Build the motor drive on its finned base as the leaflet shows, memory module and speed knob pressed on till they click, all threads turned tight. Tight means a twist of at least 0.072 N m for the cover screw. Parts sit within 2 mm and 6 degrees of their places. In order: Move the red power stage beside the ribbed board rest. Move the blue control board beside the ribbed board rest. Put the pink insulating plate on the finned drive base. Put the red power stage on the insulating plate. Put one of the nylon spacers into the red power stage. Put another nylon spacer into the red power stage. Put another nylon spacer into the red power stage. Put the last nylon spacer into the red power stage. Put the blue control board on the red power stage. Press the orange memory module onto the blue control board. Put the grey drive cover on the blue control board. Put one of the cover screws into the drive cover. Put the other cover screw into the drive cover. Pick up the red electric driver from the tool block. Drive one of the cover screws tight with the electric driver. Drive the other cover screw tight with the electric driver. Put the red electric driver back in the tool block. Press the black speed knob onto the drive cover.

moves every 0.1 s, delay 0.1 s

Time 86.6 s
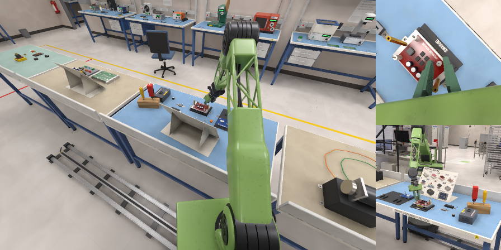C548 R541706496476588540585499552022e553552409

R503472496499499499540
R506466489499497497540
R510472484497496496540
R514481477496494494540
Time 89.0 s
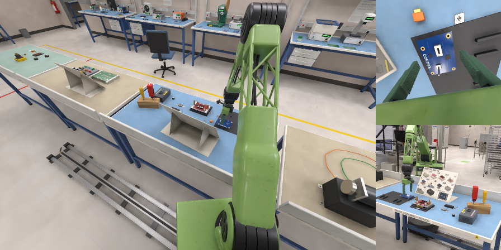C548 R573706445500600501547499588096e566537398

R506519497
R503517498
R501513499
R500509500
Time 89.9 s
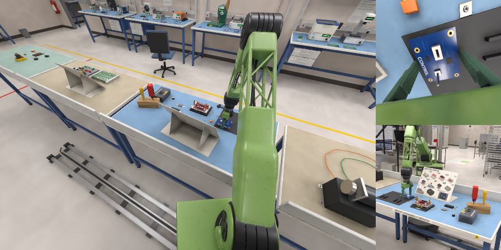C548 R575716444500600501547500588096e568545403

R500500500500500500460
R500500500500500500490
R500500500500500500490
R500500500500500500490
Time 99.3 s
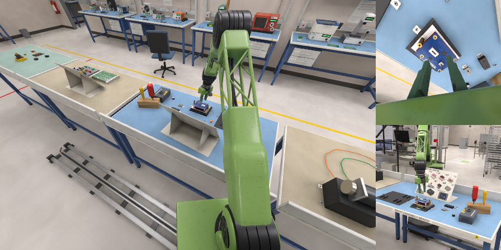C548 R532691484489599507415495448035e541542403

R507499486499534511500
R507500486498533512500
R506499487497533512500
R506499486496532512500
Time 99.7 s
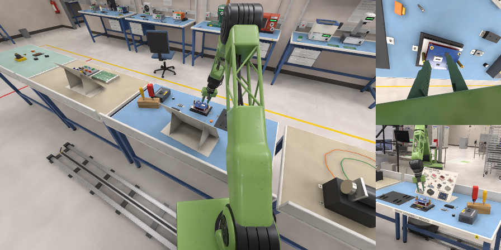C548 R535691478478597514402478498035e548538400

R506499486495532513500
R507499486494532514500
R507499486494531514500
R506499487493531515500
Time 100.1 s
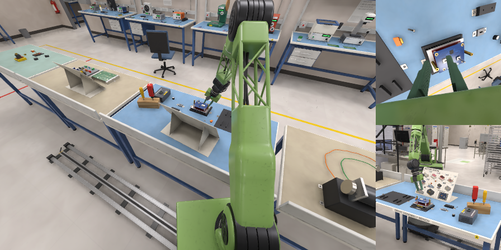C548 R538691472469593521420462547035e554534397

R507498487492531516500
R507498486491530516500
R507499486490529516500
R506499486489528517500
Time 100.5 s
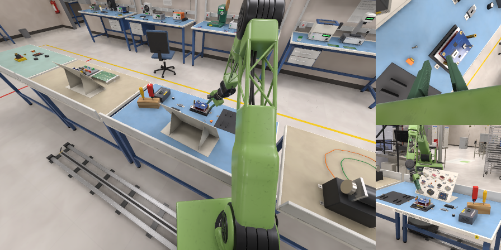C548 R541690466459587528462456581035e561533395

R506499486489528518500
R507498486488528518500
R507499486487527518500
R507503487488524518500
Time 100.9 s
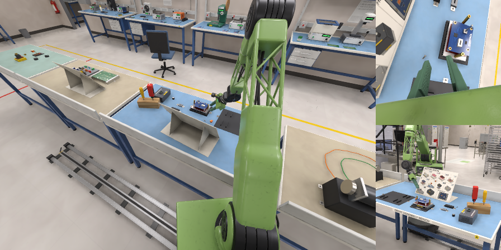C548 R544689460450580534513468594035e568532394

R506508488489521516500
R504516491490516513500
R503524493493512510500
R502533496495508506500
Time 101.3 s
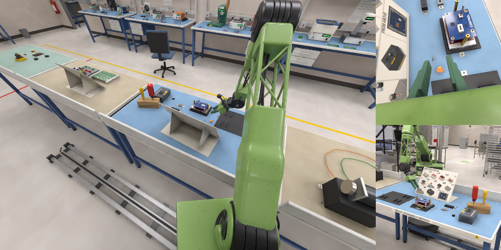C548 R547693455443573538548492587035e575537396

R501538498497504504500
R500534499
R501525500
R500512499
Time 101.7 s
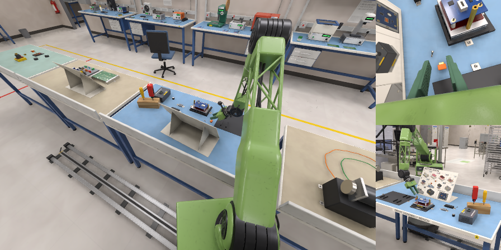C548 R547708453441571539555500583035e579550404

hold
hold
hold
R501511500
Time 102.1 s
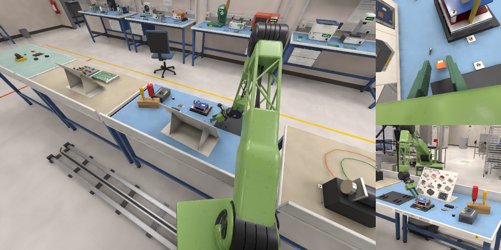C548 R547711453441571539555500584035e579553406

R501520500
R501519501
R500511500
R500505499
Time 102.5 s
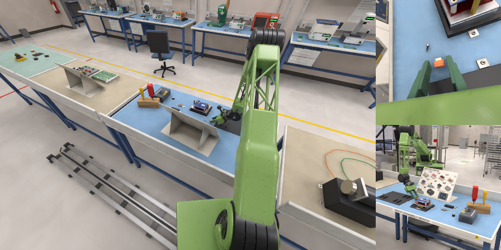C548 R548717453441571539555500584035e580559409

hold
hold
hold
R500500500500500500465
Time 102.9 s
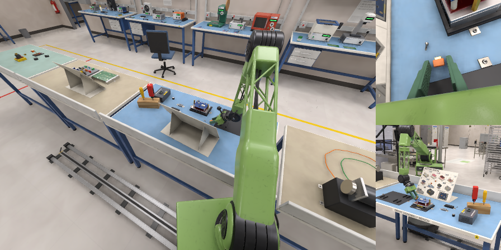C548 R548719453441571539555500584035e581560410

hold
hold
hold
hold
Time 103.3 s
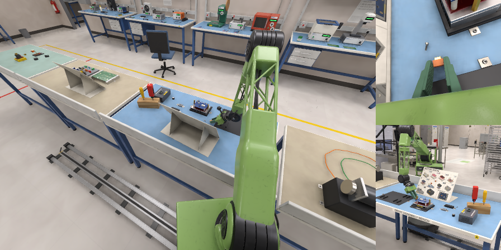C548 R548719453441571539555500584023e580560410

hold
hold
hold
R500487500
R500472500
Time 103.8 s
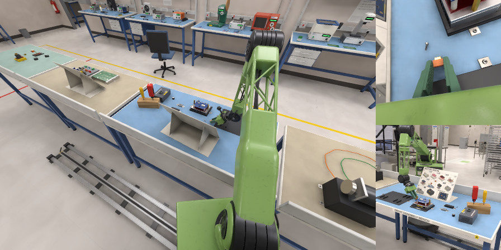C548 R548718453441571539555500584023e580560409

R500460500499499499500
R499457501497497498500
R497463502495493496500
R496473502493490494500
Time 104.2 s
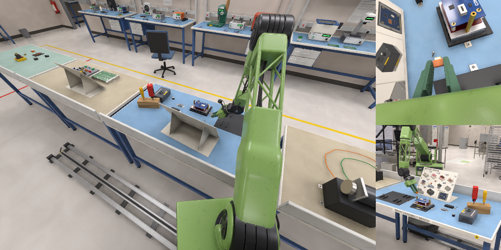C548 R547701453442573535552501585023e578545402

R496485502492489494500
R496492502491488494500
R497495503490487494500
R496498503490486494500
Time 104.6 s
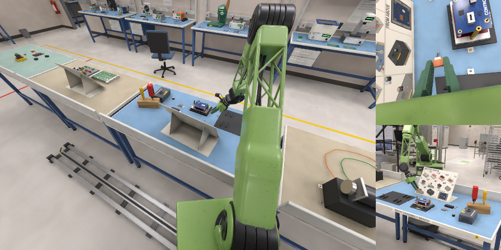C548 R546694454444582515537508593023e572538397

R496501502490485494500
R496502502490484493500
R497502503490483491500
R497502506491482487500
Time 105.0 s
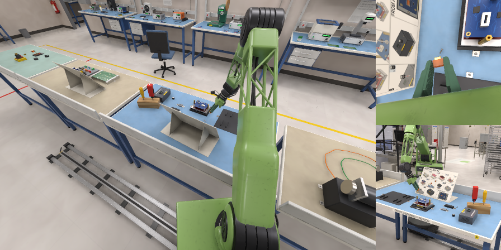C548 R544694455452587490516520597023e566541400

R498502508493480484500
R499502509494478481500
R500502510496478478500
R499502513500477476500
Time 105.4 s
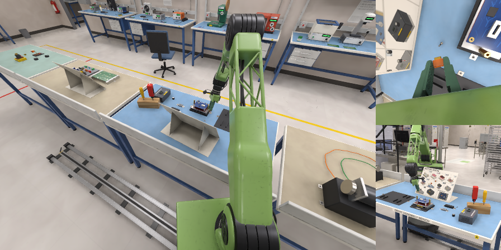C548 R544695459482594469492530595023e554546405

R499500516503476475500
R499499518508476477500
R498500520512477481500
R497498519513478484500
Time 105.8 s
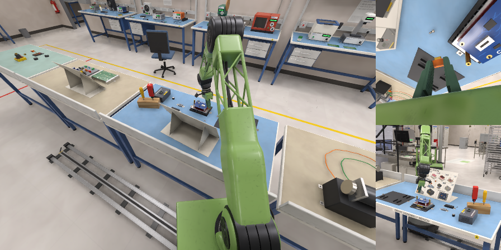C548 R544695466525594478470529591023e536548406

R496499518513480486500
R495499516513481488500
R494499515512482491500
R494499514511483495500
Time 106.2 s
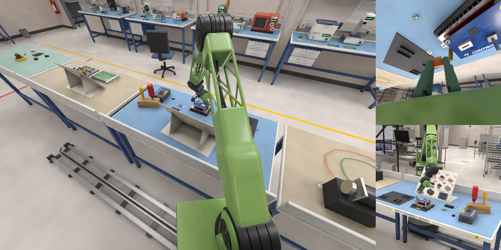C548 R542695475546588507448520583023e524545404

R494500513510484498500
R493499512510485499500
R493500511510486499500
R494500510509487499500
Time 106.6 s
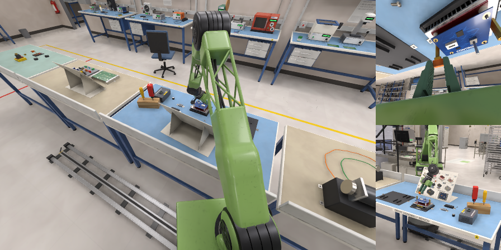C548 R539694481545583531431511571023e521543401

R495500509508488499500
R495500509508488499500
R495501509508489499500
R495504510509489498500
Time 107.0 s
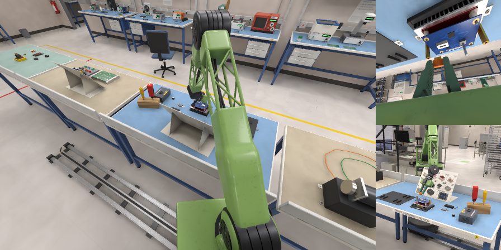C548 R537694485539578549419504558023e521543401

R495507509509490498500
R496512506506493499500
R498516503503496500500
R499511501
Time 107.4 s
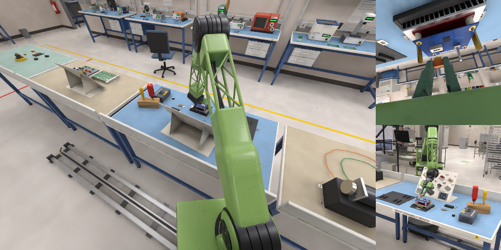C548 R535698488534571562412500548023e521546404

hold
hold
hold
R500501501
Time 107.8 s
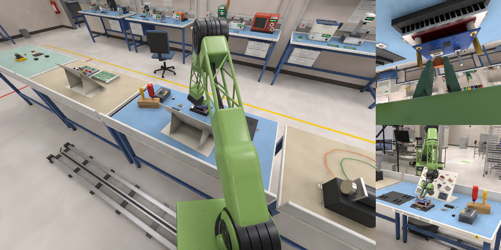C548 R535700489533571562412500547023e521549405

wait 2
R500501500
R500502499
R500504500499499500500
R500505500
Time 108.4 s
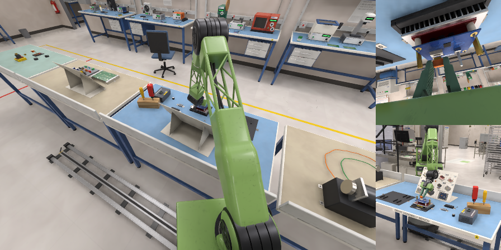C548 R535701489533571562412500547023e521549405

R500506500500500500500
R500506500
R500507500
R500509500
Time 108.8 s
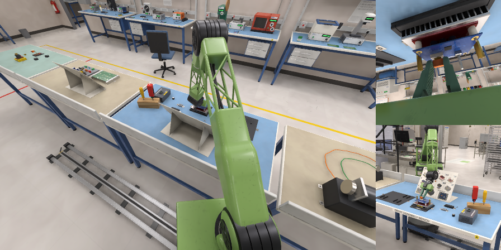C548 R535702489533571563412500547023e521550406

R500510500
R500510500
R500501500500500500500
R500501500499500501500
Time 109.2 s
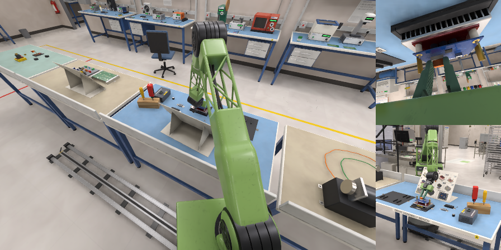C548 R535704489533570563412500547023e521552407

hold
hold
hold
R500501500
